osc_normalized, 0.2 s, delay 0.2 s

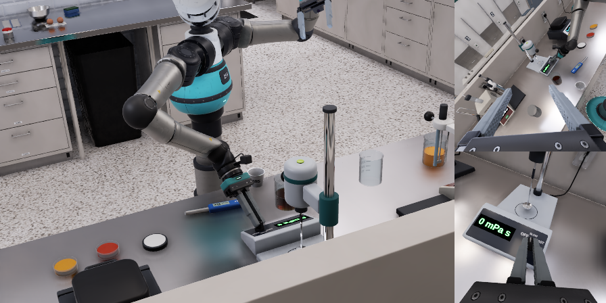R 329 -411 71, 64 -41 -65, -46 -88 11, 10. L 366 65 474, 27 -78 -56, -91 -2 -42, 80. Camera 829 -1704 980, -36 82 -45, 92 38 -7

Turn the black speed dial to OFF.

[-0.002, -0.006, 0.000, -0.050, 0.054, 0.208, 0.99, 0.000, 0.000, 0.000, 0.000, 0.000, 0.000, -1.00]
